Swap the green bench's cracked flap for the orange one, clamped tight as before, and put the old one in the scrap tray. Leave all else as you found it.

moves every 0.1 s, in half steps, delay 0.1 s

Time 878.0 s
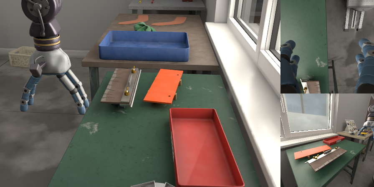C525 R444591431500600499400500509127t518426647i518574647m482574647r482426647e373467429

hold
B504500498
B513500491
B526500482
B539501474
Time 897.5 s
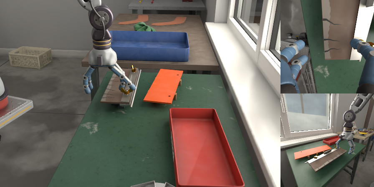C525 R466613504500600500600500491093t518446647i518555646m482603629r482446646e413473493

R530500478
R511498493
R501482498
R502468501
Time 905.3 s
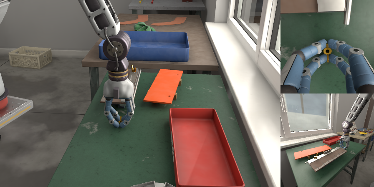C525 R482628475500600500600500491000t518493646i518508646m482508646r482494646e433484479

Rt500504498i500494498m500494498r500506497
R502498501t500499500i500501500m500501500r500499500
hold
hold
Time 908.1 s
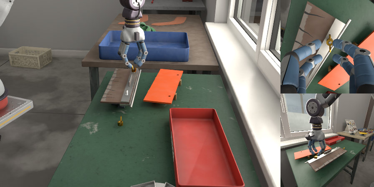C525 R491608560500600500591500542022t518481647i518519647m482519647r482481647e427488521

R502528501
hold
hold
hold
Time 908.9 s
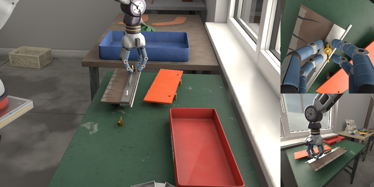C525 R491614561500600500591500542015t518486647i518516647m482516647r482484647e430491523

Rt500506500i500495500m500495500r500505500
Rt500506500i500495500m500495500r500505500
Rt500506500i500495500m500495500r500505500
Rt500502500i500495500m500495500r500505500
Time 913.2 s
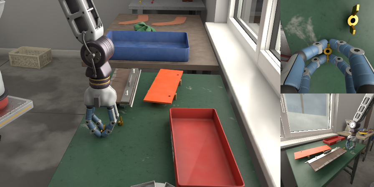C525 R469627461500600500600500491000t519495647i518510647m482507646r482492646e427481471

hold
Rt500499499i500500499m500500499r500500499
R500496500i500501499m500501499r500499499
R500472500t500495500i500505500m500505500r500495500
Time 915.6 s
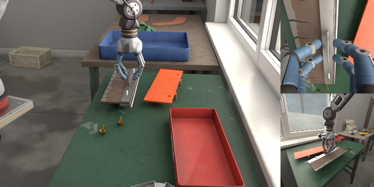C525 R488612534500600499600500491023t518481647i518519647m482519646r482481646e427483508

R498510499
hold
R500500500
Rt500502500i500498500m500499500r500501500
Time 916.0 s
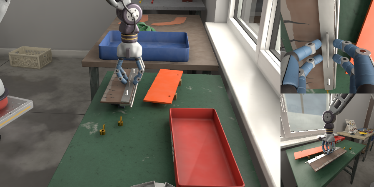C525 R488615534500600500600500491023t518481647i518519647m482519646r482481646e428484509

Rt500505500i500495500m500496500r500504500
R500502500500502500500t500505500
Rt500505500i500495500m500496500r500504500
Rt500505500i500495500m500496500r500504500
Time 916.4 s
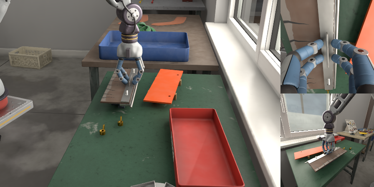C525 R489615534500600500600500490014t518486647i518515647m482516646r482485646e428484509

Rt500505500i500495500m500496500r500504500
Rt500505500i500495500m500495500r500504500
Rt500505500i500495500m500495500r500504500
Rt500500499i500495500m500495500r500504500
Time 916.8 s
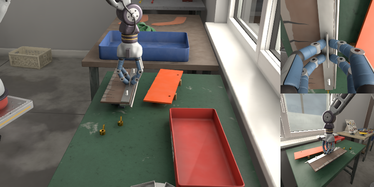C525 R489615534500600500600500490003t518492647i518510647m482511646r482489646e428484509

Rt500499499i500500499m500495500r500504500
Ri500500499m500500499r500504500
Rt500507498i500490496m500492496r500507497
Rt500517493i500475488m500477488r500521488
Rt500525486i500464477m500465478r500533478
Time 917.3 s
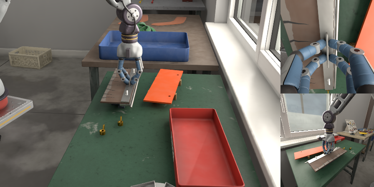C525 R489615534500600500600500490001t518492646i518509647m482509646r482492647e428484509

R500498500t500526484i500462474m500463475r500535475
R500488500i500463474m500464475
R500476500
R500466500m500465476
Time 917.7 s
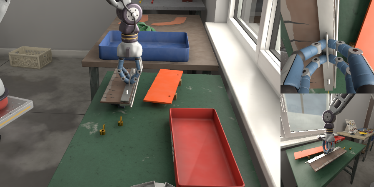C525 R489614534500600500600500490000t518493646i518507646m482507646r482494646e428484509

R500462497
R501462486
R503466467500502500500
R503474437500504500500
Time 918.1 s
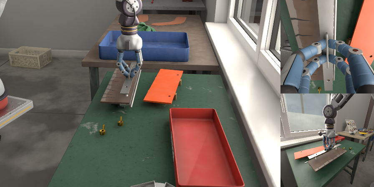C525 R489607532500600500600500490000t518493646i518507646m482507646r482493646e424481507

R505484412500506500500
R505492395500508500500
R505496390500508500500
R504498387499506502500
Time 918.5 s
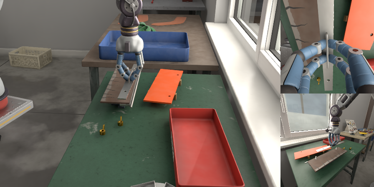C525 R489604513500600500599500485000t518493646i518507646m482507646r482493646e422478498

R506498388499506502500
R505498390498506499500
R505498390498506499500
R506498388498508499500
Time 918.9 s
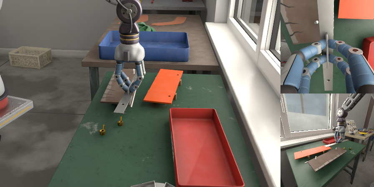C525 R490604489500600500598500481000t518493646i518507646m482507646r482493646e422477488

R506500391499508502500
R503508401499506502500
R503520414498506499500
R504534430498506499500
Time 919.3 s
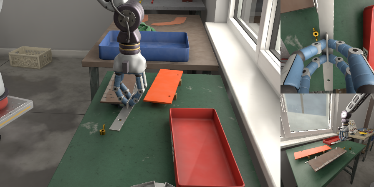C525 R491606467500600500597500476000t518493646i518507646m482507646r482493646e423478478

R504552445
R503570464500504500500
R500578477500506500500t500526483i500463473r500534476
R499566489
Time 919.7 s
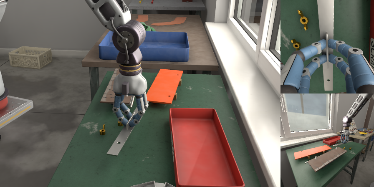C525 R491618457500600500596500472000t518493646i518507646m482507646r482494646e430483470

R500548497498502499500
R502524501
hold
hold
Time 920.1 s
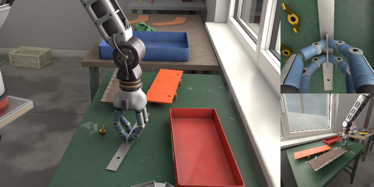C525 R491627456500600500596500471000t518494646i518507646m482507646r482494646e437489468

hold
R500500500t500520488i500470481m500472483r500527484
R500498500t500507497i500489495m500490496r500510496
Rt500499500i500500501m500500501r500500501
Ri500501500m500501500r500500499
Rt500500499r500500499
R500498500t500500499i500500499m500500499r500500499
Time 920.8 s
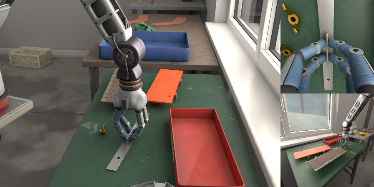C525 R492627456500600500596500471002t518491646i518509647m482509647r482491646e436488468

R500476500t500498499i500502499m500502499r500498499
R499452502t500493500i500507499m500507499r500493500
R498434509500498500500t500490501i500511500m500510500r500488500
R498432519500496500500t500488501i500512501m500512501r500488501
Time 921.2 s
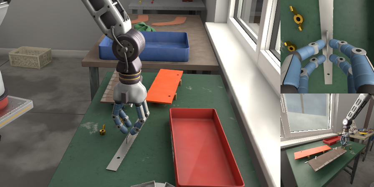C525 R491620456500600500596500471011t518486646i518513646m482513646r482487646e433486469

R493442538500494500500t500489501i500512501m500512501r500488501
R489458560500494500500t500489500i500511500m500512500r500489500
R486474583500494500500t500489500i500512500m500512500r500489500
R485488597500494500500t500489500i500512500m500512500r500489500
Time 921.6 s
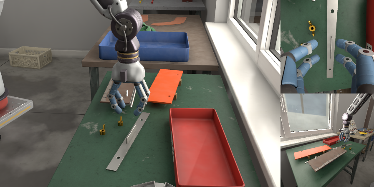C525 R490609466501600499597499475040t518472647i518527647m482528646r482472646e425479475

R485496605501494498500t500489500i500512500m500511500r500488500
R484500606501494498500t500489500i500511500m500511500r500488500
R485500605501492498500t500489500i500511500m500511500r500488500
R485500605500492500500t500489500i500511500m500512500r500488500
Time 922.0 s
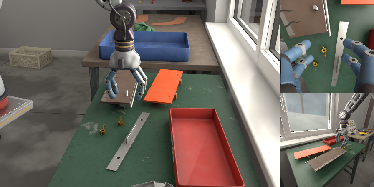C525 R487608488502600499598498480069t518457647i518542647m482541647r482458647e421476485

R482500605500494500500t500489500i500512500m500512500r500489500
R482500605501494498500t500489500i500512500m500512500r500489500
R484500606501492498500t500489500i500512500m500511500r500489500
R485502605501492498500t500489500i500511500m500511500r500489500
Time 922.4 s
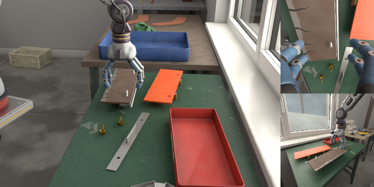C525 R483608510503600499599497485098t519443647i518556647m482556647r482444647e420476495

R484506602501494498500m500508500r500491500
R485510592503494500500
R489516570502494501500
R493520542
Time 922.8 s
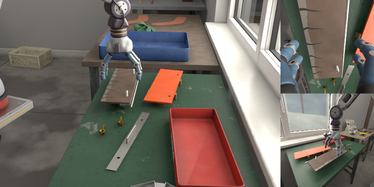C525 R480609531503600499599497490116t519434647i518565647m482566647r482434647e419477505

R497514520
R499504507501500498500
hold
hold
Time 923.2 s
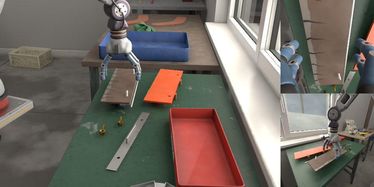C525 R480612535504600499599496491116t519434647i518565647m482566647r482433647e420479508

R501520498
R501540498
R498544499
R498532499
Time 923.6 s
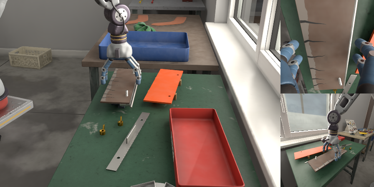C525 R480617535504600500599496491116t519434647i518565647m482566647r482433647e423481509

R500518500
hold
Ri500501500
hold
Rt500503500m500499500r500501500
Rt500506500i500501500m500495500r500504500
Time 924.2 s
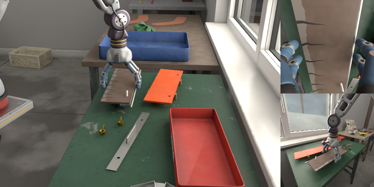C525 R480620535504600500599496491117t519434647i518567647m482566647r482433647e425483511

Rt500509500m500492500r500508500
Rt500510500m500501500r500510500
Rr500510500
Rt500501500r500511500
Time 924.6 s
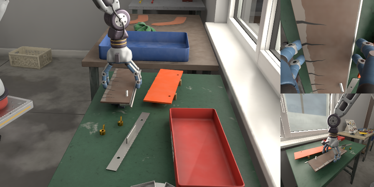C525 R480620535504600500599496491108t519444647i518568647m482565646r482443647e425483511

Rt500492500r500511500
Rt500497500i500495501m500493501r500504500
Rt500505501i500486503m500484503r500512501
Rt500514501i500477503m500475503r500520500
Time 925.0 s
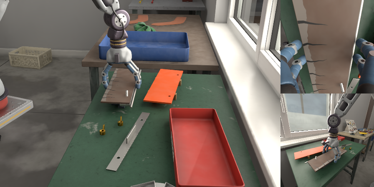C525 R480620535504600500599496491110t519441647i518566647m482565647r482447647e425483511

Rt500512501i500478503m500476503r500522500
hold
Rt500510500i500481501m500481501r500524498
R500508500i500484501
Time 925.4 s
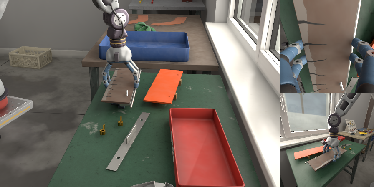C525 R480619535505600500599495490094t518448648i518558649m482558648r482449647e425482510

hold
Rt500509500m500481501r500522499
Ri500484501
R500506500
R500504500
R500502500
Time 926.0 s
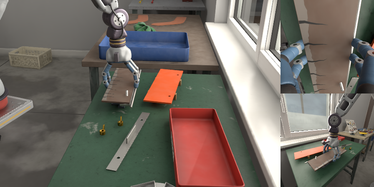C525 R480619535506600500599494490092t518449648i518557648m482557648r482451647e424482510

R500500500499500502500
R498496499
R500492500
R500488500
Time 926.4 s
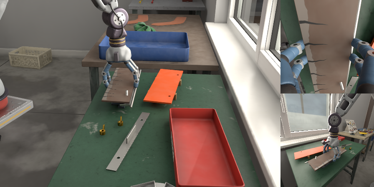C525 R479619535506600499599494490092t518450648i518557648m482557648r482451647e424482510

R500486500
R500486500
R500490500
R500494500
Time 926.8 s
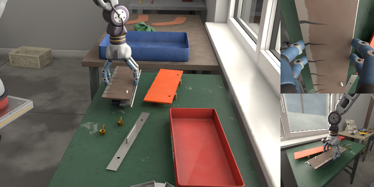C525 R480617535505600499599495490092t518450648i518557648m482557648r482451647e423481510

R500496500
hold
hold
R500498500503500500500
R501496498
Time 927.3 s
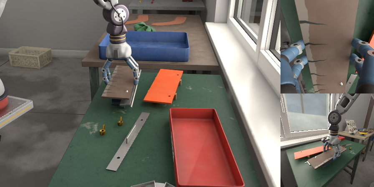C525 R480616535505600499599495490092t518450648i518557648m482557648r482451647e422480510

R500490497
R500486500
R500484500
R500486500
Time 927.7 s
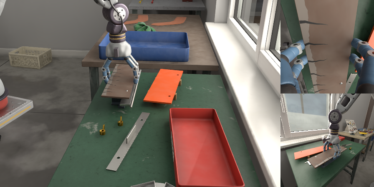C525 R480614534505600500599495490092t518450648i518557648m482557648r482451647e421480509

R500486500
R500486500
R500484500
R500486500
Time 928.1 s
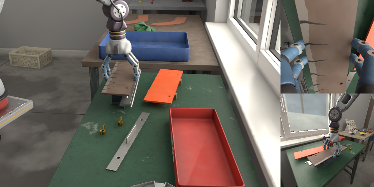C525 R480612534505600500599495490092t518450648i518557648m482557648r482451647e420478508

R500490500
hold
hold
hold
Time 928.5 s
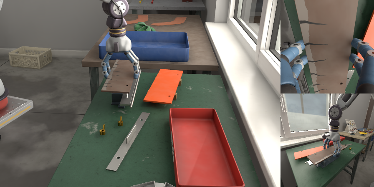C525 R480610534505600500599495490092t518450648i518557648m482557648r482451647e419478507

R505488491
R514478475m500482501
R530478452
R544488430
R552494414500498503500
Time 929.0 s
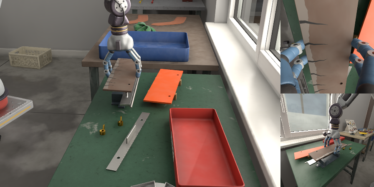C525 R483607529505600500599495490092t518450648i518557648m482557648r482451647e418477504

R555498409
R557498407500498500500
R557498407
R557498407500498500500
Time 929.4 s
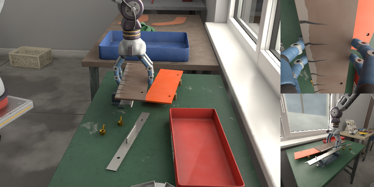C525 R494606510504600501600497492091t518450648i518557648m482557648r482451647e424479496

R555500409499498502500
R557498407
R557498407
R554498408500498500500
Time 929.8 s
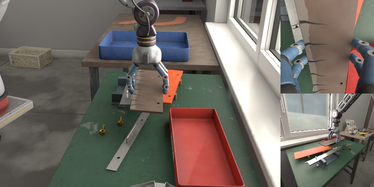C525 R506606491503600501600497493091t518450648i518557648m482557648r482451647e432483487

R555500409499498502500
R557498407
R555498409
R554498408500498500500
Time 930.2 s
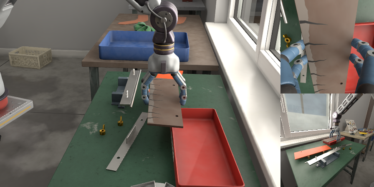C525 R518606471501600501600499494091t518450648i518557648m482557648r482451647e440490477

R555500409
R557500407499498502500
R554502410
R549512417
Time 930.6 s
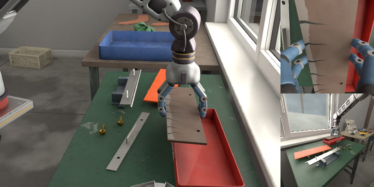C525 R530606451500600501600500495091t518450648i518557648m482557648r482451647e448500467

R542522429500498500500
R530532452
R516534477
R505522494
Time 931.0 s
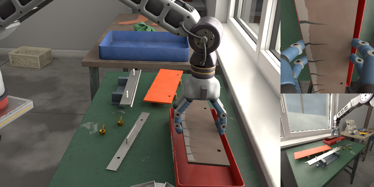C525 R538611436499600502600501496091t518450648i518557648m482557648r482451647e455512459

hold
R500498500
R500498500
R500502500
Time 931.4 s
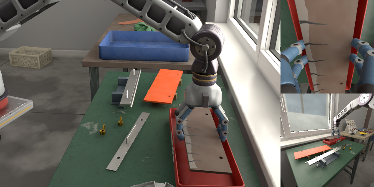C525 R539614435500600501600500496091t518450648i518557648m482557648r482451647e456514458

R501516506
R501532508
R499544507
R500550503
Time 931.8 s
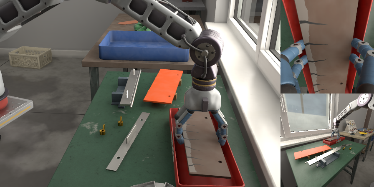C525 R539619436500600501600500496091t518450648i518557648m482557648r482451647e457515459

R500544500
R501530498
R498514499
R500504500
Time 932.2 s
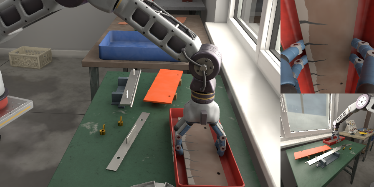C525 R539627436500600501600500496091t518450648i518557648m482557648r482451647e459520458

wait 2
R500502500t500506500i500488501m500487501r500515500
Rt500502500i500496500m500496500r500505500
Rt500499500i500501500m500501500r500499500
hold
Rt500499500r500499500
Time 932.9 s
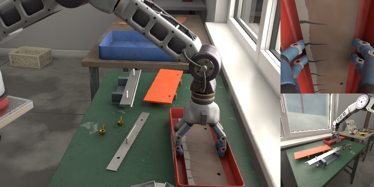C525 R539627436500600501600500496094t518449648i518559648m482559647r482450647e459520458

Rt500499500i500499500m500499500
Rt500497501i500501501m500501501r500497501
Rt500496500i500503501m500503501r500496501
hold
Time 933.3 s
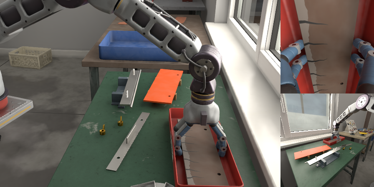C525 R539627436500600501600501496100t519446648i518561648m482562648r482447647e459520458

Rt500499500i500501500m500501500r500497500
R500498500i500498500m500499500
R500474500i500497500
R500448500i500497500m500499500
R499432502i500497500m500499500
